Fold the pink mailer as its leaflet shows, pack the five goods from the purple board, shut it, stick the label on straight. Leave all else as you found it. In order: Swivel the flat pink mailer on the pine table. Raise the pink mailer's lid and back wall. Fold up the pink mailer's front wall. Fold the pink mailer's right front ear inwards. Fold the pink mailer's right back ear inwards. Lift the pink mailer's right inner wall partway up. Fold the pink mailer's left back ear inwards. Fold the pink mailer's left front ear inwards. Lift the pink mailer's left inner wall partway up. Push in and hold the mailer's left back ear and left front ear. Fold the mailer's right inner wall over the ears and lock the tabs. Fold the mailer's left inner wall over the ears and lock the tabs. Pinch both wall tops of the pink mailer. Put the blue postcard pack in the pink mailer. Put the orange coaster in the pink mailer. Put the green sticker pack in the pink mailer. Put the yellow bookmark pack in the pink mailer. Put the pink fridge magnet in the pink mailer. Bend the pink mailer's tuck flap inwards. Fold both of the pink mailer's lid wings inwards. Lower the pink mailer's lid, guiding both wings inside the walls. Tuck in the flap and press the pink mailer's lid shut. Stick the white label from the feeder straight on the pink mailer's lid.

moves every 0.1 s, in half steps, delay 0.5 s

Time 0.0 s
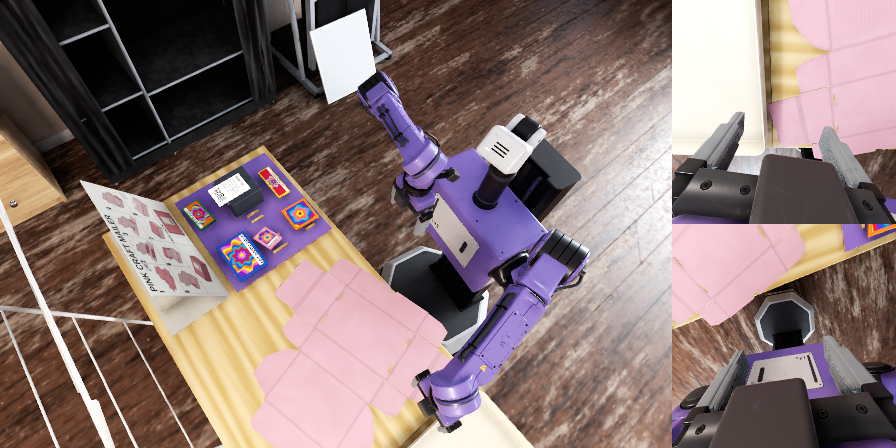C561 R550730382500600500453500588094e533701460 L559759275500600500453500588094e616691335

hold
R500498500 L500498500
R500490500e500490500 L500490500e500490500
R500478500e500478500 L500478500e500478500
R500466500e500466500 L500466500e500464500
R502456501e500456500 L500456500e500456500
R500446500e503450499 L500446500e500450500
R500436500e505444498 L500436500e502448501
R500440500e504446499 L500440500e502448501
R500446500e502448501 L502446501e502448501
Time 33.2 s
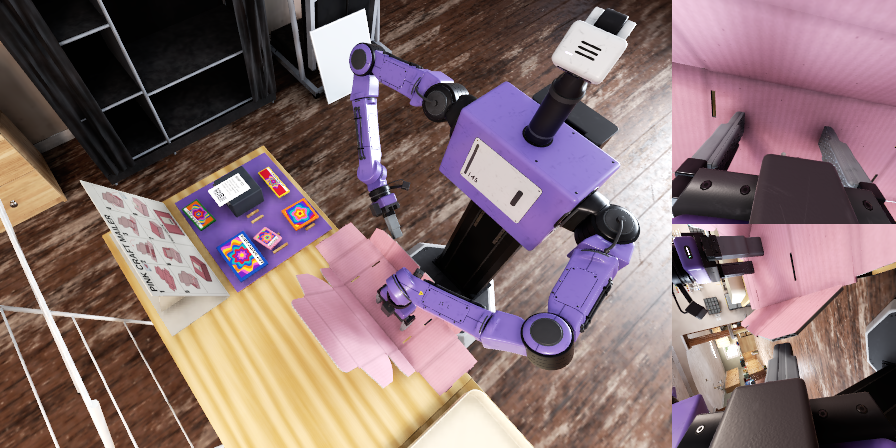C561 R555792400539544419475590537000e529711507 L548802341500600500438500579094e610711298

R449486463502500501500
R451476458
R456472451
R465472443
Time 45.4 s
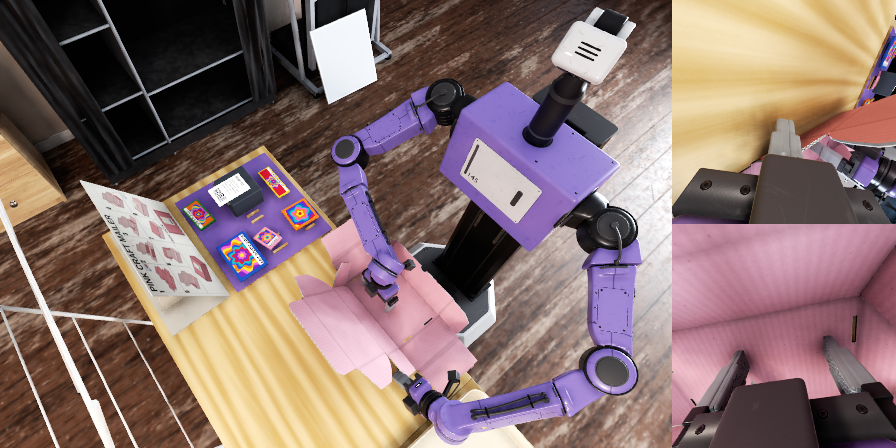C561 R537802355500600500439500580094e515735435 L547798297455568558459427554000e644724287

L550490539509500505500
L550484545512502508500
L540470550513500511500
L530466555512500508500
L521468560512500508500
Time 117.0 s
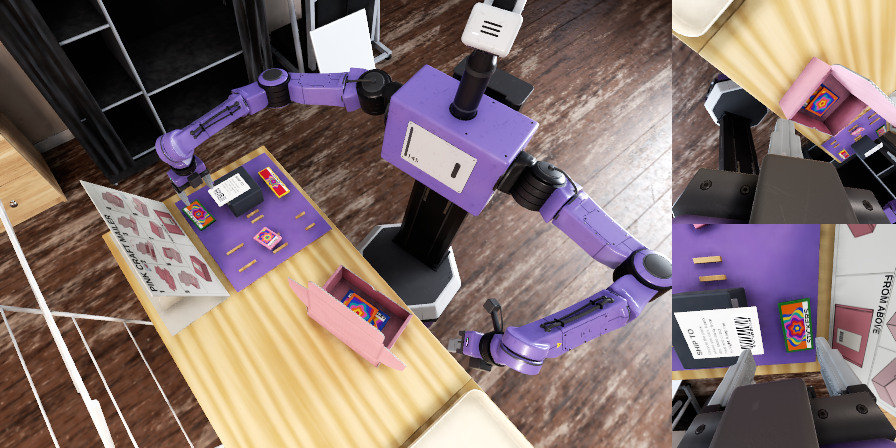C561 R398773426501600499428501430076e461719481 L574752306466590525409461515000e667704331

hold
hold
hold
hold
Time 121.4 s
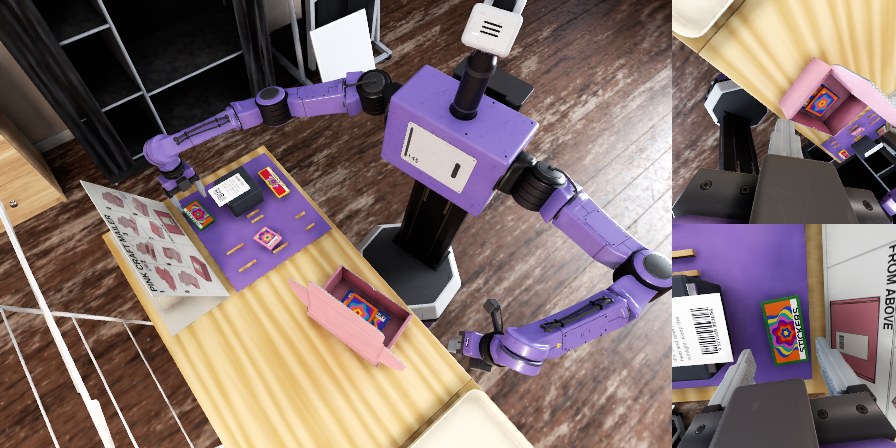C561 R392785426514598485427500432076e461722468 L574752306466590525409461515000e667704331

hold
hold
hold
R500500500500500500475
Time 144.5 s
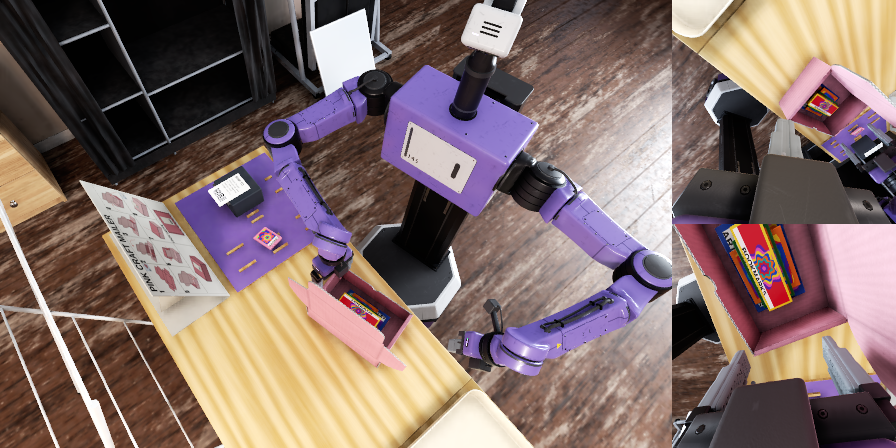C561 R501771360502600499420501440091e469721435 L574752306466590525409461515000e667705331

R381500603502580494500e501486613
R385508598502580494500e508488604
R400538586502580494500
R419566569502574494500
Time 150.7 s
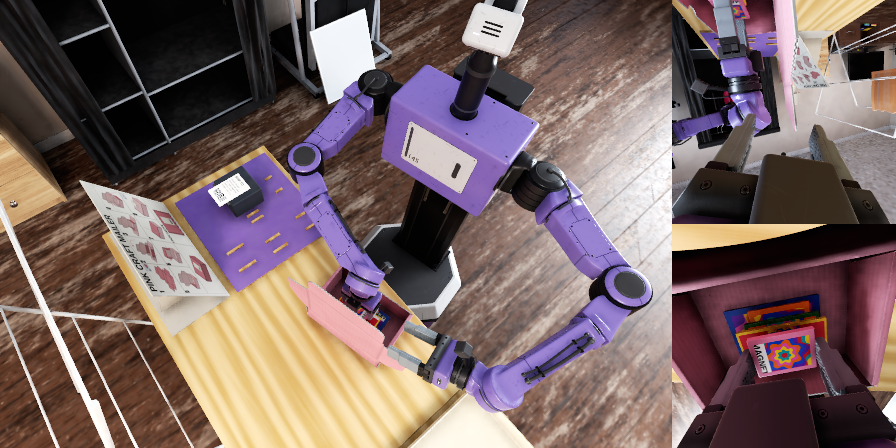C561 R522787341500600501420499560074e486722415 L538732306418525552443470424067e653707324

R499500502500500500513
hold
R500500500
hold
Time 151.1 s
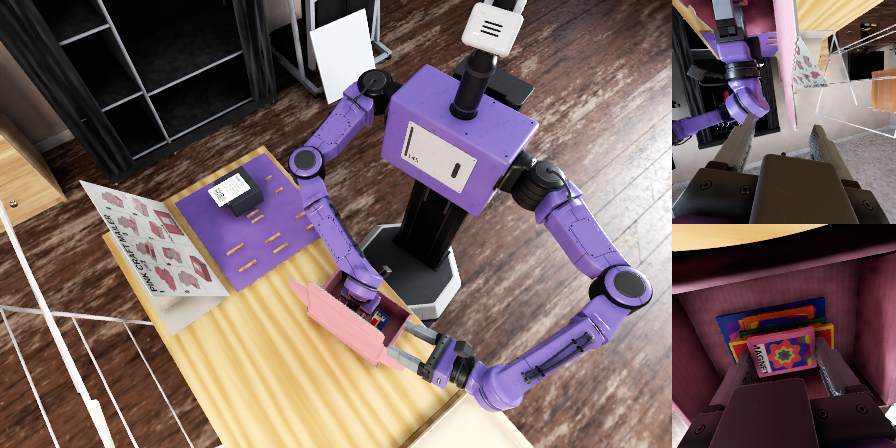C561 R522792341500600500420500560074e486725416 L539732306418525552443470424067e653707324

hold
R501480503 L487504512
R504456508 L474508525499500502500
R504426512e483464507 L463512534
R502414518e480458510 L462512535497502501500
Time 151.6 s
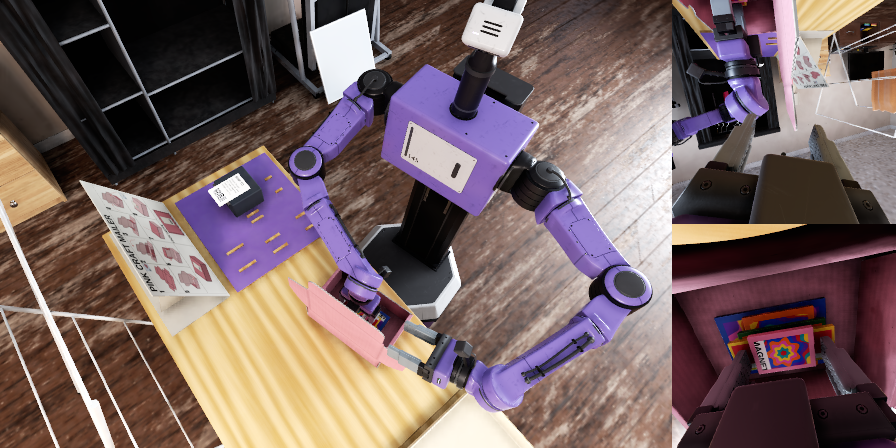C561 R522793341500600500420500560087e486725416 L539732306418525552443470424067e653707324

R486412529e469458523 L463512534
R467422539498498499500e457462538 L465512532497500501461
R445444549487482500500e438482567 L478510526497500503500
R429462551475464500493e426504595 L492506518492500506460
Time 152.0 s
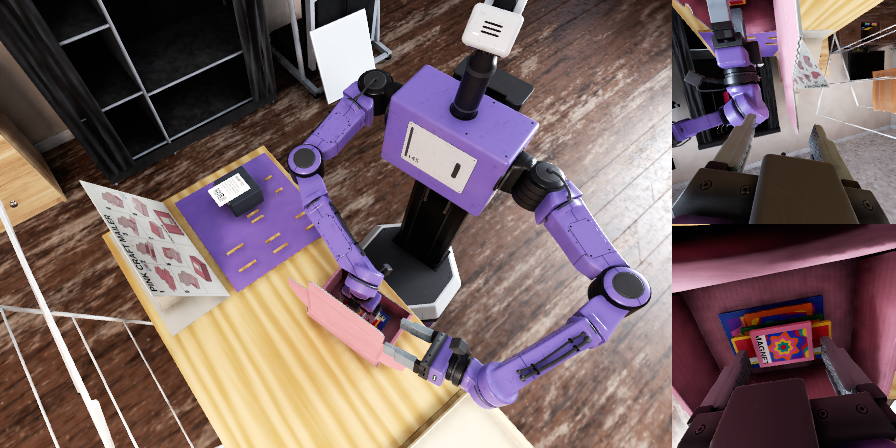C561 R522788341500600500420500560087e486723416 L536733308418525552443470424067e652707323

R420478553466450501500e424528620 L505504517486500510471
R419484550460444501500 L512504519477500517500
R421488551460442501500 L525510530456500535500
R423490551457442502500 L537520545433500553500
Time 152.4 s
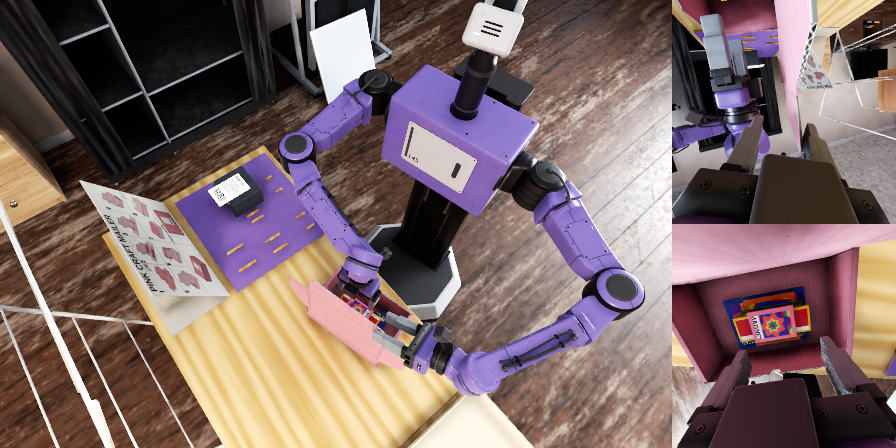C561 R519774347500600499419501559087e480716420 L529735314418525552442468425035e649707322

R425490550459444503500e475530644 L545532554416500566500
R427490546460446501500e488524638 L545538554408500569500
R422490541461444501500e499518625 L534540544408500569500
R417492532460442501500e506510610 L520540528410500568500
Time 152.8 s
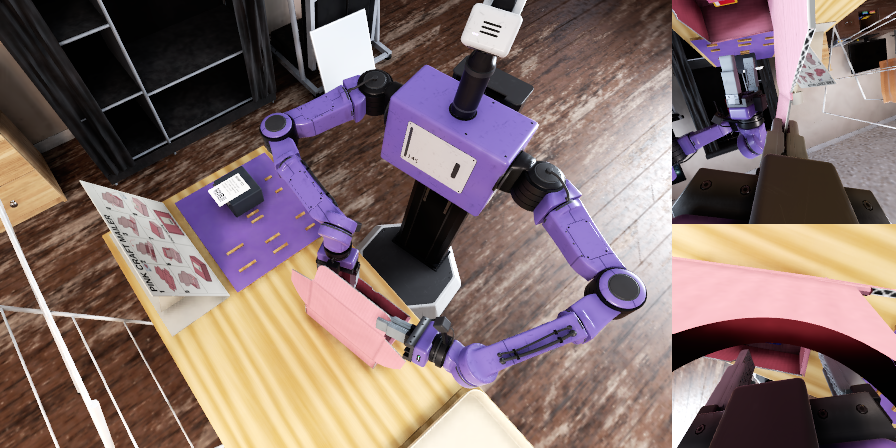C561 R506769355504597478406511531080e467719439 L530736317417523550445457428007e651709323

R419496501457442502500e509514567 L506538513410500568500
R429500467457442502500e507526515 L499538502413500567500
R450502449463452502500 L495534496417500562500
R471502450472464501500 L494530492425500558500
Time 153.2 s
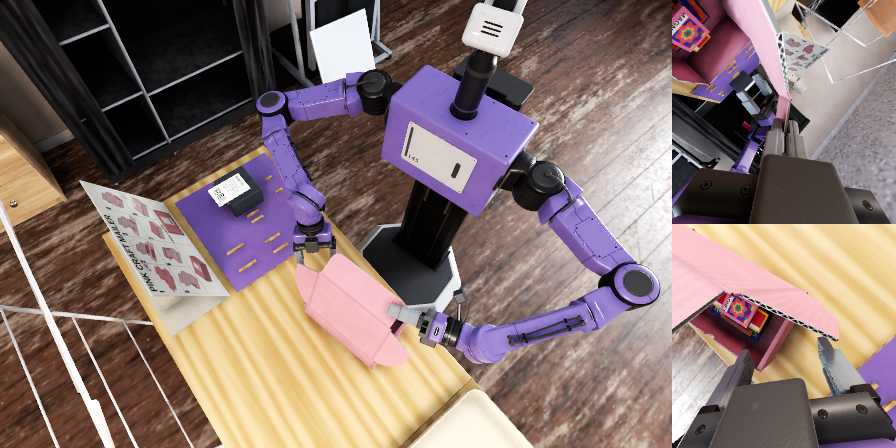C561 R492767364514589457401513494080e461724465 L537741326409512540471412462006e663714329

R486502468483478500500 L494524492434500549500
L496518492446500540500
L496502494481500512500
R502498501 L496486494521500482500
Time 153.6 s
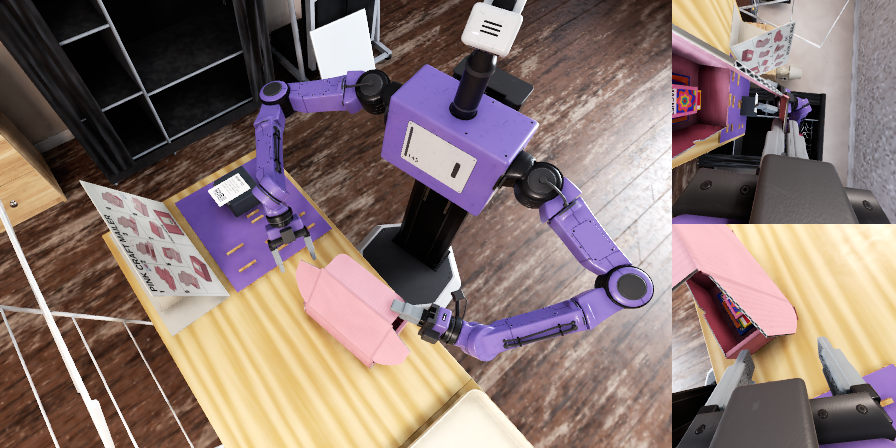C561 R479767363532576444410507457080e462727479 L539748329408495538510401513006e666721331

L491468490561502453500
L487458483582500435517e513458498
L483454477590500432500
L481454474587500433540
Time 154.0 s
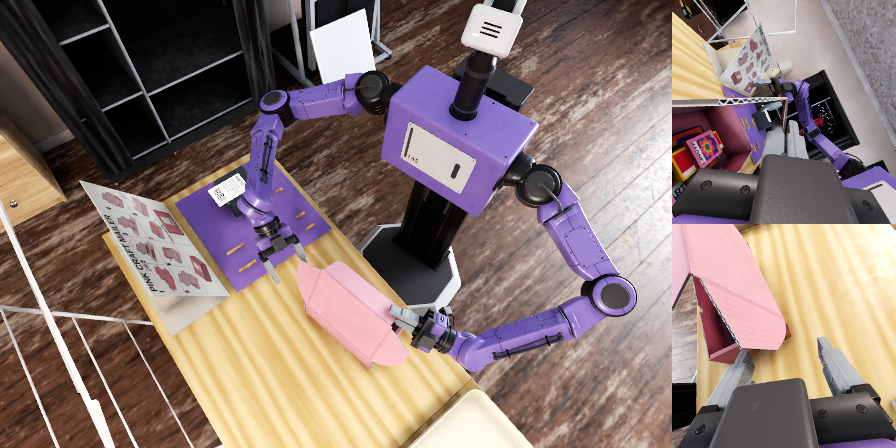C561 R476767358540571442416502446080e463731474 L538752327410484542536420548006e661728329

L490462469581500439533
L502466465569500448500
L533474461547500463500
L563480460
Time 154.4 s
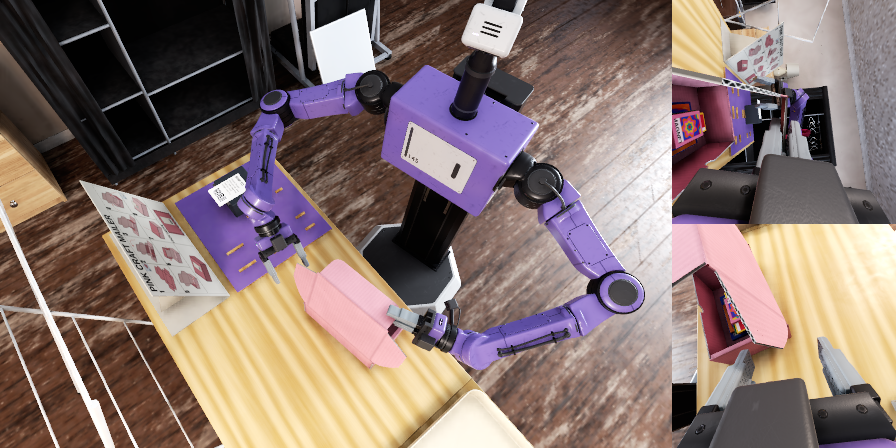C561 R476767358539571441416502446080e463731474 L536747325408496538511402515023e662723329

L569490465492506497500
L558498474466514505500
L547508476442524509500
L545516473424532512500
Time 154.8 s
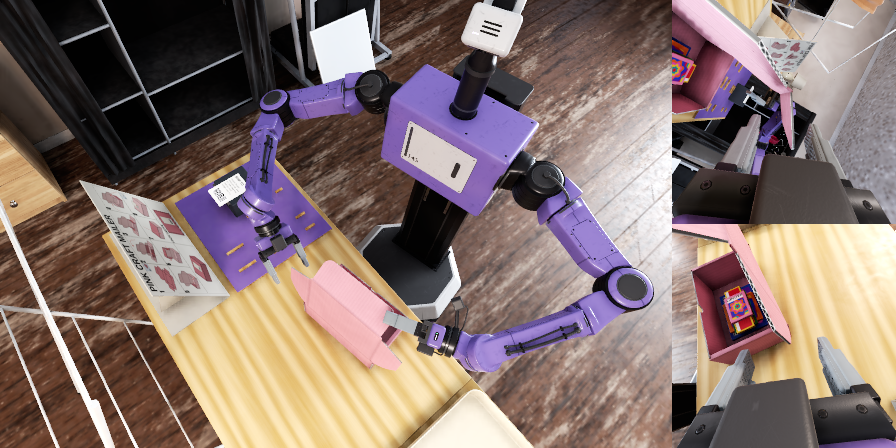C561 R476767358539571441416502446080e463730474 L535740319409510540476408468057e661716327

L549524470415536513500
L549530468411538513523
L544540465409538513500
L536546464409538513500
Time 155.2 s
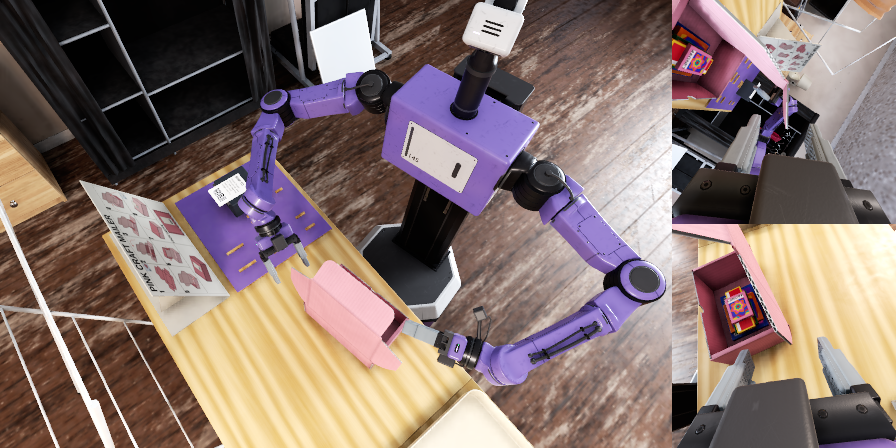C561 R476767358539571441416502446080e463730474 L546738314411516543472407475057e666713330

L525554464411536511500e494506498
L518558468411536511500
L509564474411536511500
L499564478411538513500
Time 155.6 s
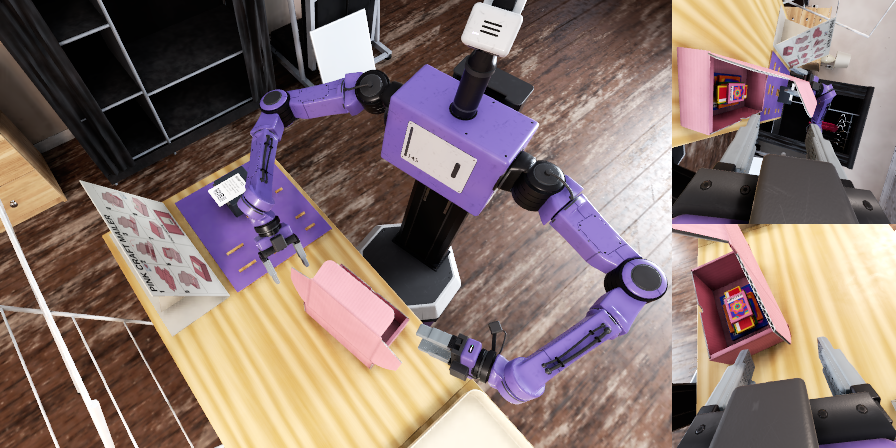C561 R476767358539571441416502446080e463730474 L554743308419533549480407530074e666711330

L491566484411538513500
L482562490411536511500
L481550493425530510500
L484536498442522507500
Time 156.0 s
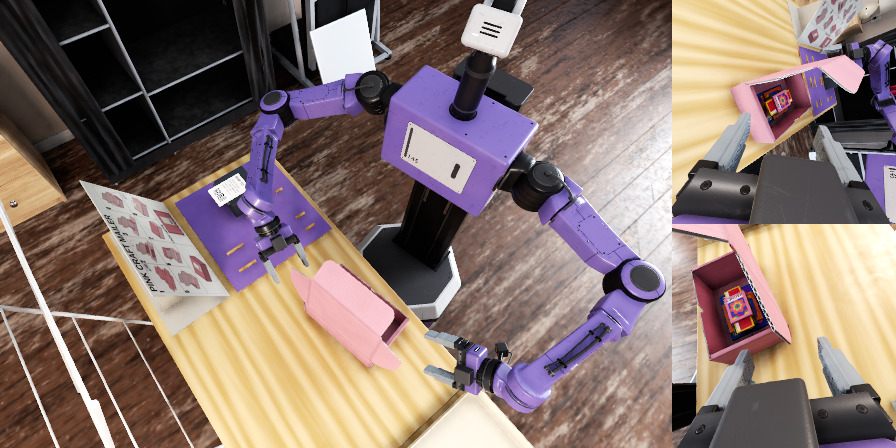C561 R476767358539571441416502446080e463731474 L559753302426553542498437577080e665712330

L491520501466512505500
hold
L500502500
hold
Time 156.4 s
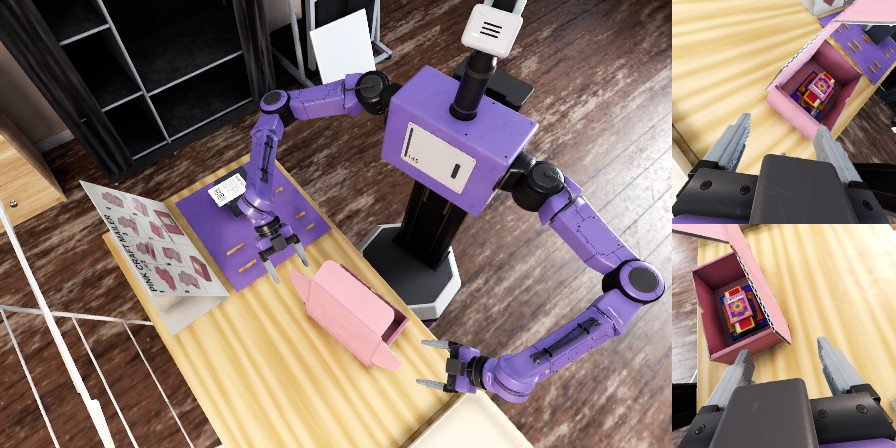C561 R476767358539571441416502446080e463731474 L557764299430567526522486597080e665713330

hold
R516504497496504505500 L473500505497502501500
R530508492490506509500 L446502509494506504500e462512480
R539506480487506512500 L424502516494508506500
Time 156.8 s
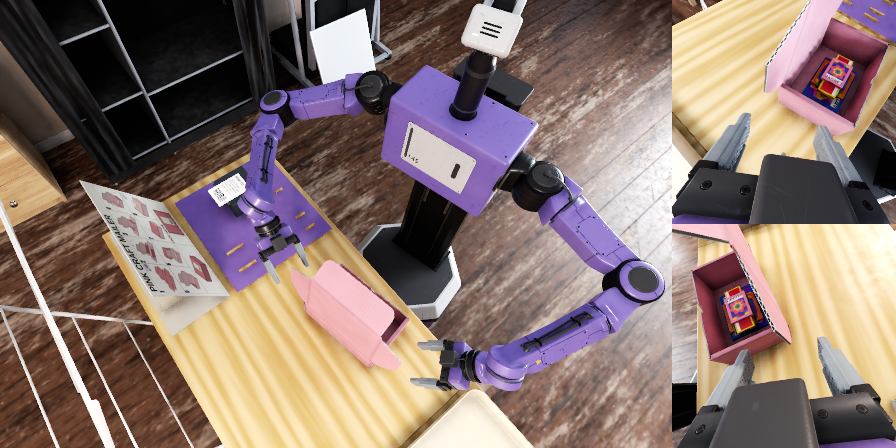C561 R476767358539571441416502446080e463731474 L555768299430569517530507595080e666713330

R535502466485506512500 L423500520494506506500
R531498454486508510500e504516476 L424498524494506506500
R530496451486508510460e505520472 L430496524494506506460
R520498467489508507460 L451498519496500505460
R512498485494510504460 L477498511499494504460
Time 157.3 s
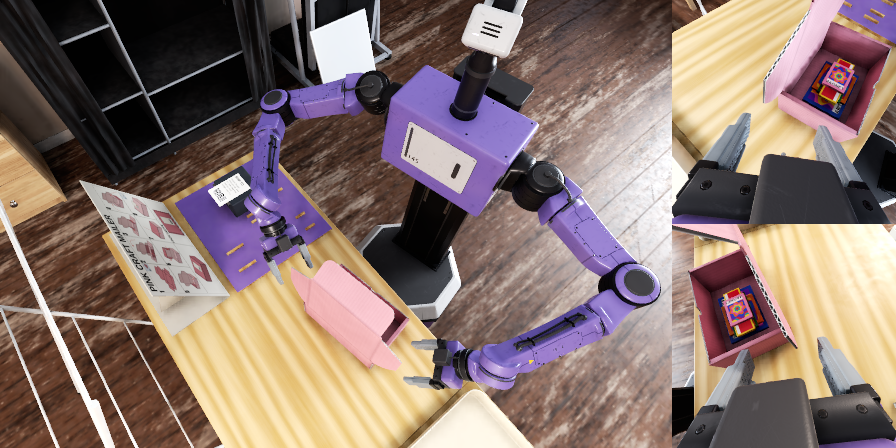C561 R479768357536570438415497448080e463731475 L550768300429568517532509594080e663714329

R504498499496516499500 L495498509501484503460
R505498504497524497500 L502500507501476503500
R505502504497536497500 L502500505503462503500
R510504501498546495460e506514508 L500500506503452503500
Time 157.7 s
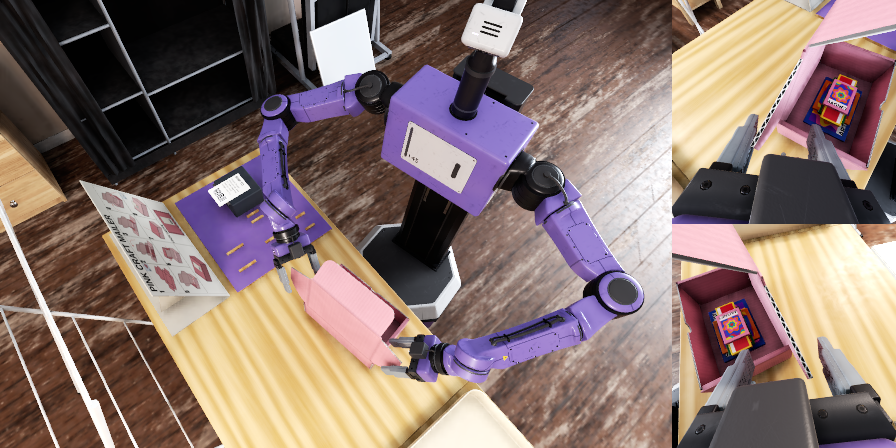C561 R485768349528567431413487452080e464733472 L537768304427566518535514593047e654715324

R512502502496554494460 L501502509505446504500
R515502501494556494500 L500502513504446506500
R513500500494556494500 L499502515507446505500
R511500498494556494500 L497502514507446505500
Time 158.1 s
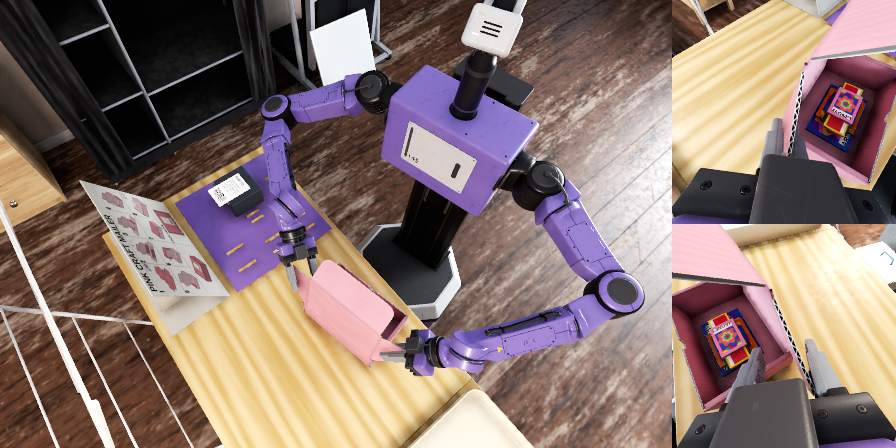C561 R486767349521565427408487462041e464734472 L535768305425565510525514596007e654715324

R512500496494558494500e525552460 L496502511507442505500
R515502495492570493500e538568439 L493502513506430506500
R515502493491580490500e558582419 L491502514507418509500
R516500491491586490500e574584403 L489500513509414512500
